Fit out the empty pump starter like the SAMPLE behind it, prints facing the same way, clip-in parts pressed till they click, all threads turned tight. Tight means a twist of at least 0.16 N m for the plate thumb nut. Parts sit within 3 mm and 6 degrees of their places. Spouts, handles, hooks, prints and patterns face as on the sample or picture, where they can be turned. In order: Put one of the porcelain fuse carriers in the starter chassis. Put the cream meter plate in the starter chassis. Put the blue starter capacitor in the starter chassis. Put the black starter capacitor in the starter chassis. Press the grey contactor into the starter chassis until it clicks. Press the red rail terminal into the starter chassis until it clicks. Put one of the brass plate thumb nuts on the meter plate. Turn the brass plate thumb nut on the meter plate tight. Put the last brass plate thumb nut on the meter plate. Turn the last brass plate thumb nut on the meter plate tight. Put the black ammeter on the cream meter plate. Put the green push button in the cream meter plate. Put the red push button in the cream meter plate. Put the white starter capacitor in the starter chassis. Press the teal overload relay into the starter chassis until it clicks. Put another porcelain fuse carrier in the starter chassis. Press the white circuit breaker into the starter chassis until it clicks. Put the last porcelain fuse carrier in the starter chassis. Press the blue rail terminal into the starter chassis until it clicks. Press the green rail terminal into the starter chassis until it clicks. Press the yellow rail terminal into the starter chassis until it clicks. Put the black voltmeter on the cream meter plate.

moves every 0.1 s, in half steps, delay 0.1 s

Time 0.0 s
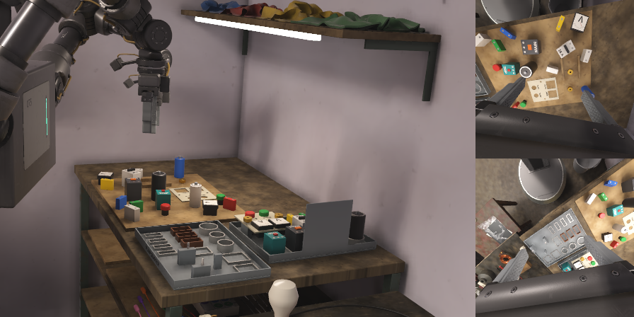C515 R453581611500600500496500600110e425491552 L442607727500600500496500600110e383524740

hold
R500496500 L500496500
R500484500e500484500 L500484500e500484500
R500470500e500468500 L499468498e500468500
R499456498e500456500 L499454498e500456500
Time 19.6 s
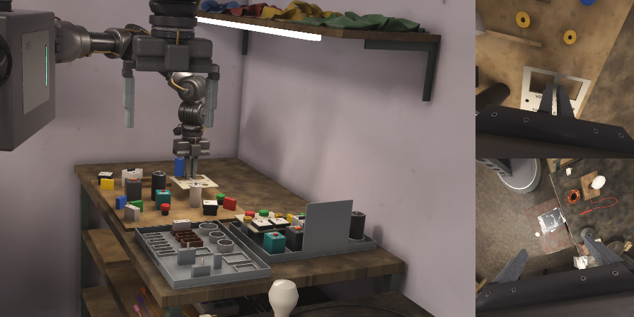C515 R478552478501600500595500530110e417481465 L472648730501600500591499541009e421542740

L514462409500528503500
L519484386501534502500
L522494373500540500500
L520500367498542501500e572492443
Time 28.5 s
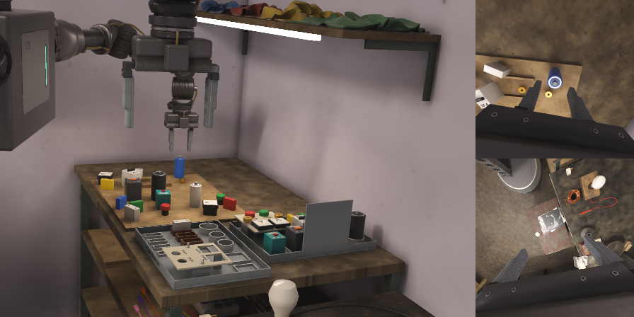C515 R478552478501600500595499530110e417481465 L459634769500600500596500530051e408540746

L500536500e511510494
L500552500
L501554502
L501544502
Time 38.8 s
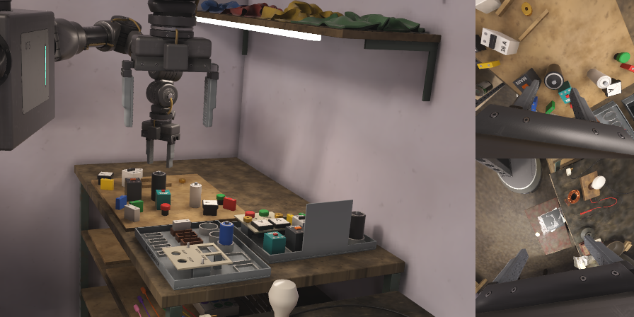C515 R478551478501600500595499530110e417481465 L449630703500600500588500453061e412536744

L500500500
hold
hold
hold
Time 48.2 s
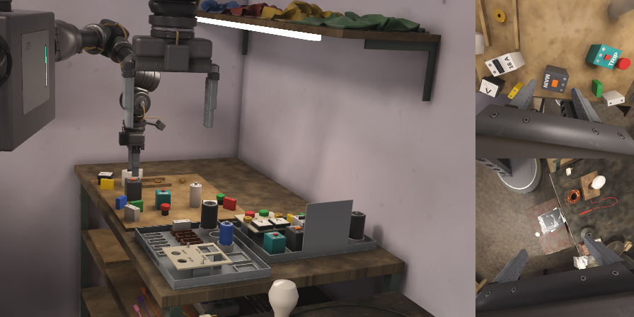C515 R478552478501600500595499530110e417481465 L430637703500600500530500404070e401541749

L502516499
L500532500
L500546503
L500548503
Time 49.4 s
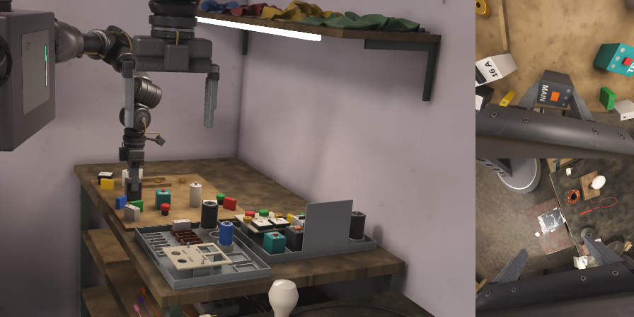C515 R478552478501600500595499530110e417481465 L430649703500600500529500404053e405546747

L502480499
L507452492500496500500
L514426479500490500500
L533410457500480500500
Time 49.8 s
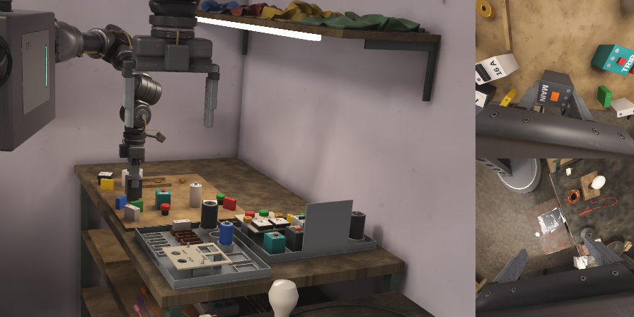C515 R478552478501600500595500530110e417481465 L430645702500600500530500405053e404544748

L551412434500470500500
L569432413500460500500
L580460400501452502500
L584482396501450502500e631476408
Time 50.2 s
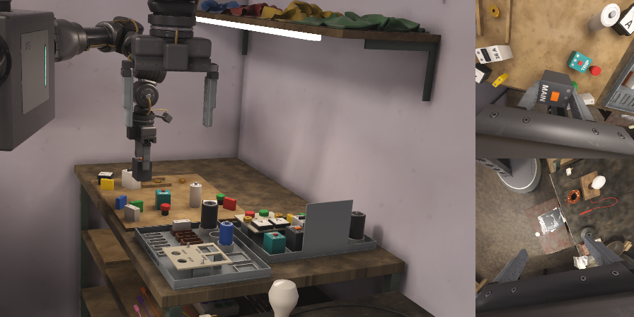C515 R478551478501600500595499530110e417481465 L439628691500600500548500412053e418536742

L585494393500448500500e617482406
L583498394499448498500e602488400
L582498396499448498500
L582498396499450498500
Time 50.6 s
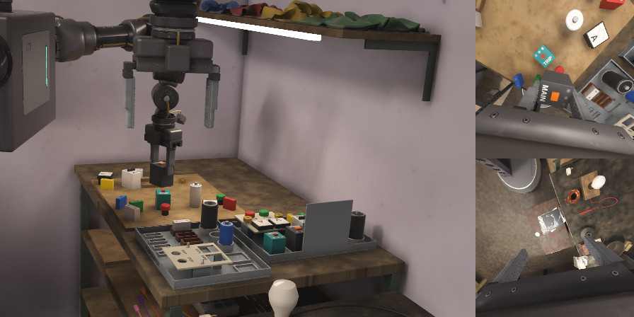C515 R478552478501600500595500530110e417481465 L457626669499600500576501435053e443533722

L582498396500450500500
L582498396500450500500e562502393
L583498394499450498500e553484385
L583498394499448498500e545484381
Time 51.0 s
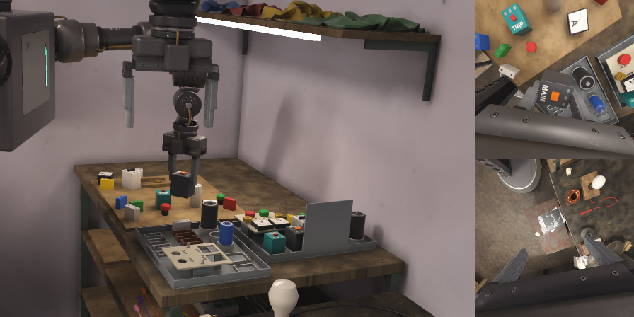C515 R478552478501600500595500530110e417481465 L474626648499600500594501466053e457533701

L583498397500448497500
L583494394500450497500
L581500398500452500500
L580508400500452500500
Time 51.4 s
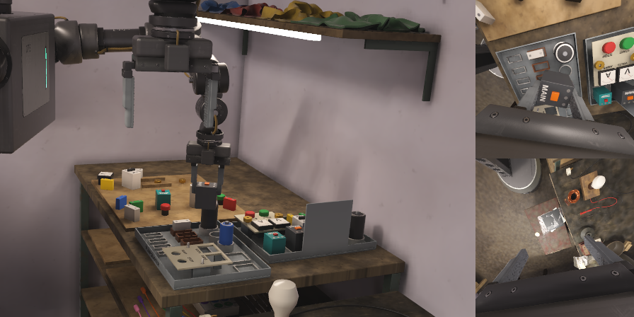C515 R478552478501600500595499530110e417481465 L491626627500600500600500502053e466533676

L576522405500452497500
L562546420500460497500
L548568441500470497500
L528578471499484498500
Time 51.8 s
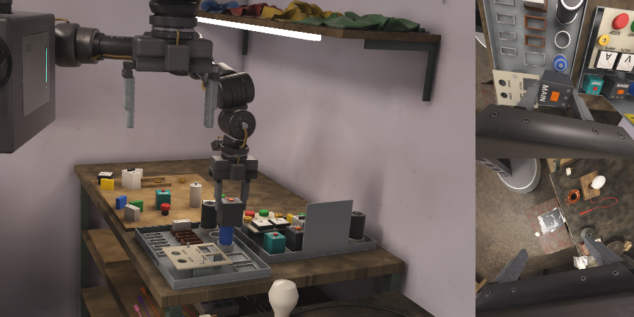C515 R478552478501600500595500530110e417481465 L504629609499600500595501531053e467540649

L514576489
L504554502
L501530504502500499500
L501510504
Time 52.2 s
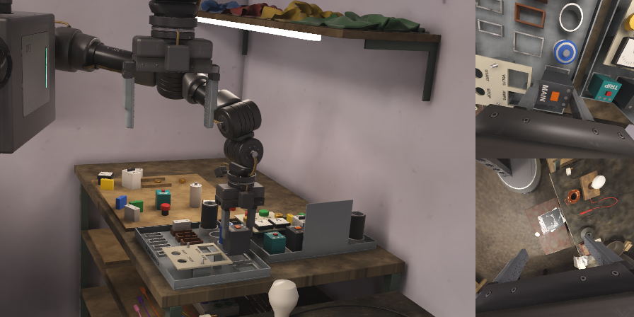C515 R478552478501600500595500530110e417481465 L510645602500600499591501540053e465552638

L498502501
hold
hold
hold
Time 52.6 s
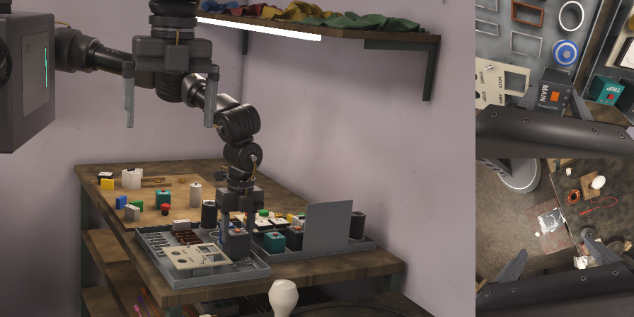C515 R478552478501600500595499530110e417481465 L510647603500600500591500540053e465554637

hold
hold
L498498501
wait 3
L500500500
L500504500
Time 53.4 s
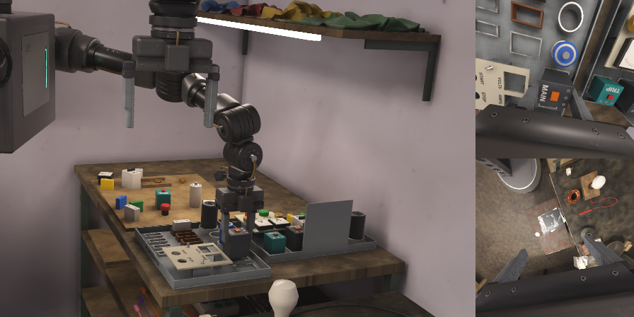C515 R478552478501600500595500530110e417481465 L510647603500600500591500540053e465553637

L500508500
L500508500
L498508501
L498508501
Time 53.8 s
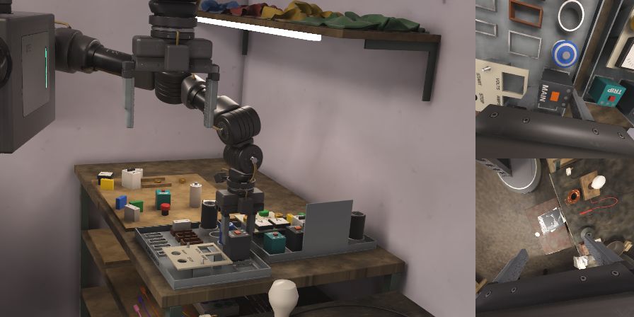C515 R478552478501600500595499530110e417481465 L510648603500600500591500540053e464555636

L498514501
L500518500
L500522500
L500532503
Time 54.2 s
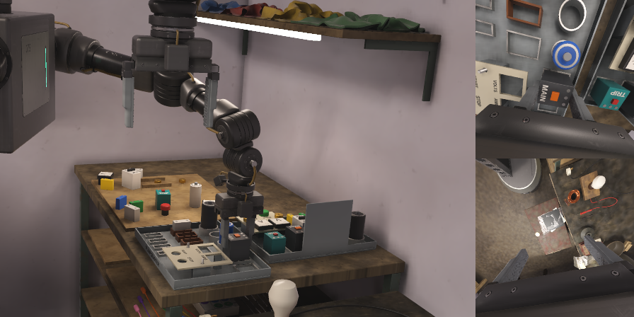C515 R478552478501600500595499530110e417481465 L510650603500600500591500540053e464556636

L500540503
L500544503
L500544503
hold
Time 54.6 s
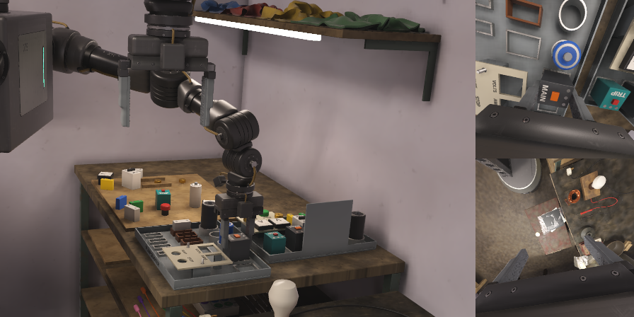C515 R476551478501600500595499530110e417481465 L510650603500600500591500541053e463557634

hold
L500526503
L498510501
L498502501
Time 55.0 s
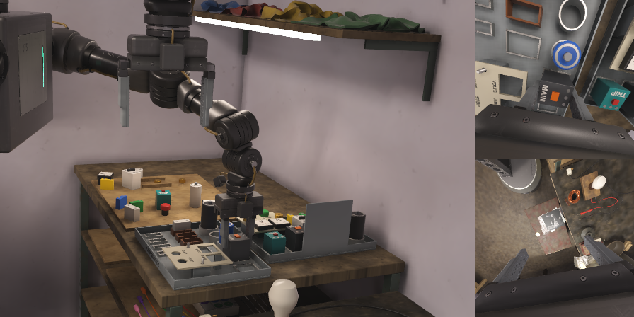C515 R477551478501600500595499530110e417481465 L510650603500600500591500541053e463557634

L498500501501500502510
L498498501501500502508
hold
hold
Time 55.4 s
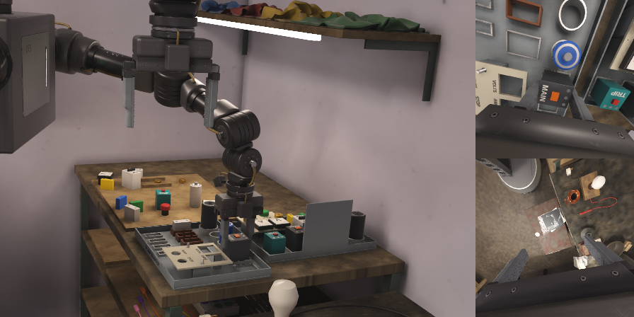C515 R478552478501600500595499530110e417481465 L510650603500600500591500541056e464557636

hold
hold
L498496501
L500490500
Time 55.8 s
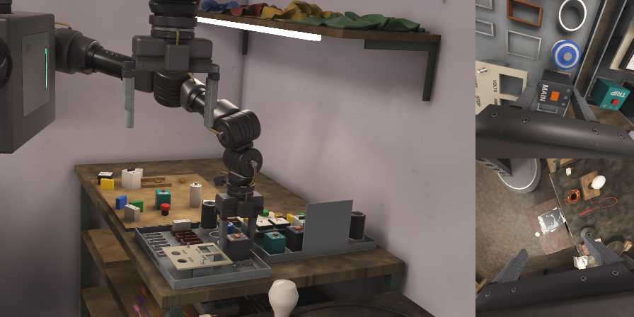C515 R478552478501600500595499530110e417481465 L510650603500600500591500541061e464556635

L500480500
L498462501
L499442506
L500438520500496500500
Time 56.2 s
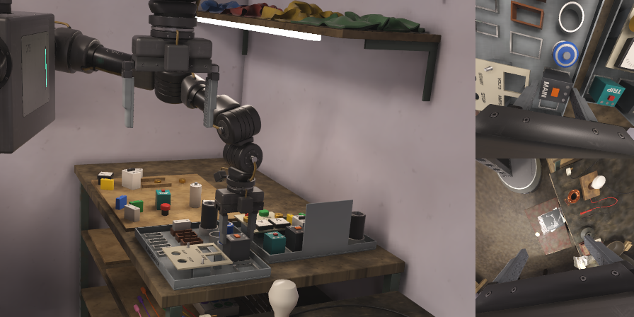C515 R478552478501600500595499530110e417481465 L509646603500600501591500541061e465553637

L499446541500492500500
L496466571498488501500e512464586
L495484596498484501469e510466603
L492498616500480500500e501474614
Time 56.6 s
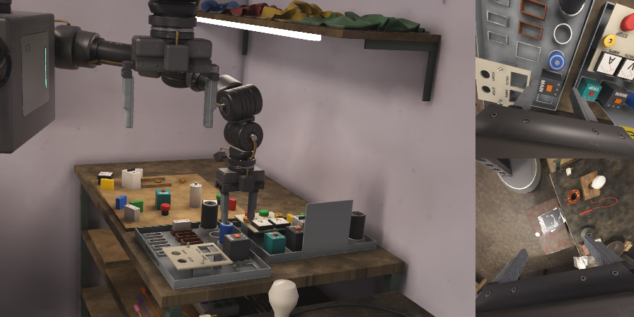C515 R478552478501600500595499530110e417481465 L509635611500600500589500545061e467545649

L491502624500478500500
L492500629500478500500
L494500628500478500500
L494502628500478500500
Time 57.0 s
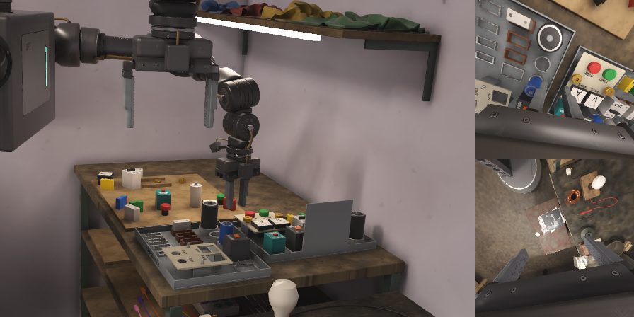C515 R478552478501600500595500530110e417481465 L508635635500600500582500558030e467542673

L492504626500478500500
L492512626500478500500e471498587
L494520625500478500500
L494528625500478500500
